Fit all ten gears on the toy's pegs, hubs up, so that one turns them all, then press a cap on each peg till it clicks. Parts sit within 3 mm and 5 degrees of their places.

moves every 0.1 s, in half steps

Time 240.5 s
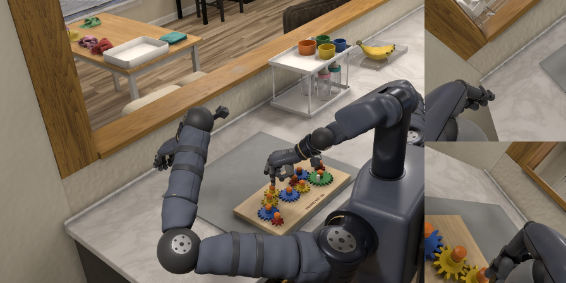C531 R519759602471596504405471512000t521544580i517547624m506543575r490540567l478539560e630709627 L454698540499600501572501430096t515512623i521394624m504394625r487393622l472396602e457687452

R501518506
R499502506i499505501
R498486500499500496500
R491478479502494500500
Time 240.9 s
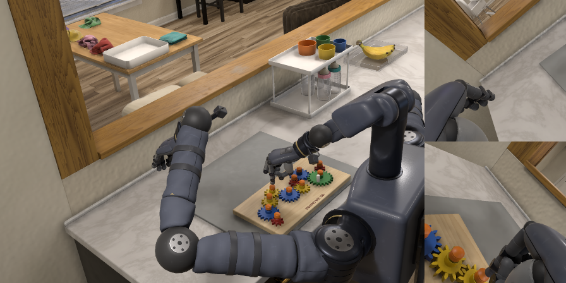C531 R519757603474597503404474512000t521544580i517548624m506543575r490540567l478539560e630709627 L453698541500600500572500430096t515512623i521394624m504394625r487393622l472396602e457687452

R488480453500488500500i500502501
R487492445500486500500i500501501
R485502452500488500500i500499500
R490512469500492500500i500499500
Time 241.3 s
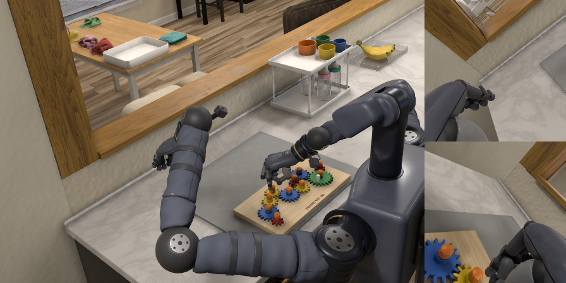C531 R516756592474597501403474503000t521544580i517548625m506543575r490540567l478539560e624709629 L453698541500600500572500430096t515512623i521394624m504394625r487393622l472396602e457686453

R496518488
R502524498
R502526500e498504500
R502530502
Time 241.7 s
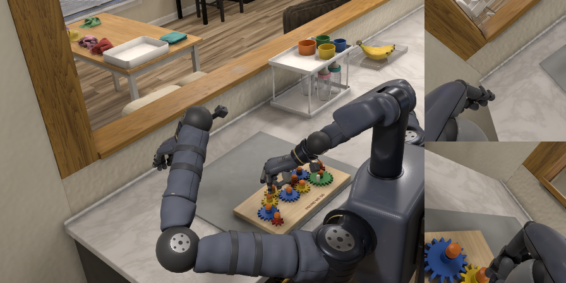C531 R516759591473596501404473502000t521544580i517548624m506543575r490540567l478539560e623711629 L454698540500600500572501430096t515512623i521394624m504394625r487393622l472396602e457686453

R501540504
R501542504i500501500
R503546506
Ri500501500
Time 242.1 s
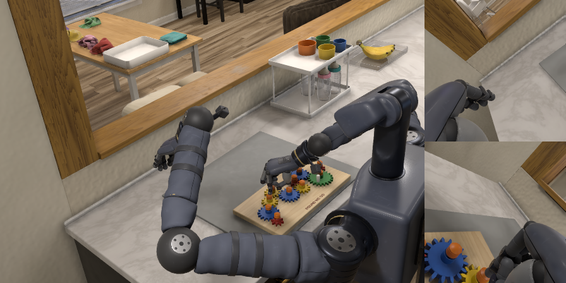C531 R516759591470596501404470502000t521544580i517547624m506543575r490540567l478539560e623711629 L454698540500600501572501430096t515512623i521394624m504394625r487393622l472396602e457686452

R503546506
hold
hold
R503530506
R503516506
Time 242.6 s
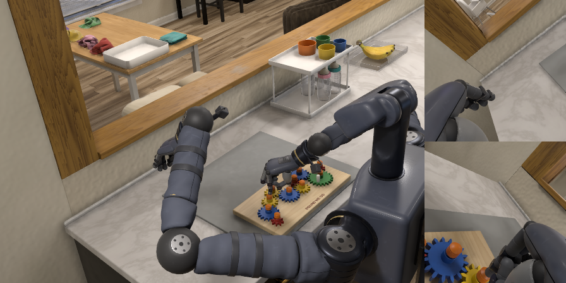C531 R516759591472596501404472502000t521544580i517548624m506543575r490540567l478539560e623711629 L454698540500600501572501430096t515512623i521394624m504394625r487393622l472396602e457687452

R501500504i500502501
R500486500i500502501
R497478474500492498500i499503501
R493478446500482500500i499500500
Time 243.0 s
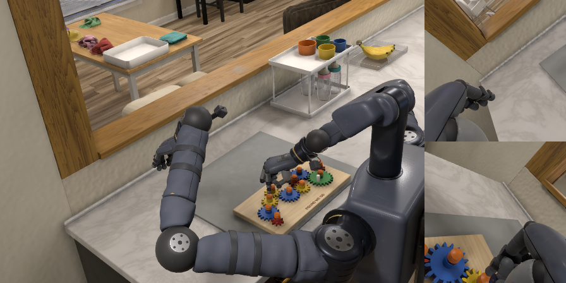C531 R515756588474597499403474499000t521544580i517550625m506543575r490540567l478539560e622710629 L453698541500600500572500430096t515512623i521394624m504394625r487393622l472396602e457687453

R489490435502478500500i500499500
R490502441500480500500
R493514463500488500500i500499500
R498518486
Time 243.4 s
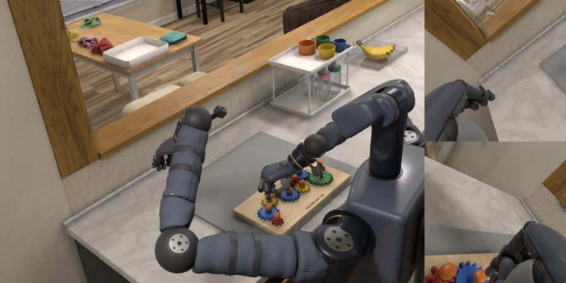C531 R513757577474597497404474488000t521544580i517548625m506543575r490540567l478539560e615711630 L453698541500600500572500430096t515512623i521394624m504394625r487393622l472396602e457686453

R502522500
R502526502
R502530502e502506500
R500540502
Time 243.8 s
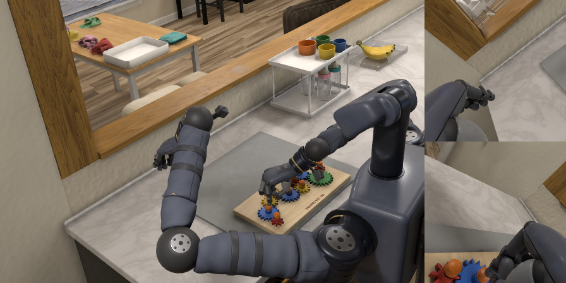C531 R514759577472596497405472487000t521544580i517547624m506543575r490540567l478539560e615712630 L454698540500600501572501430096t515512623i521394624m504394625r487393622l472396602e457686453

R501542504i500502501
R501546506
hold
hold
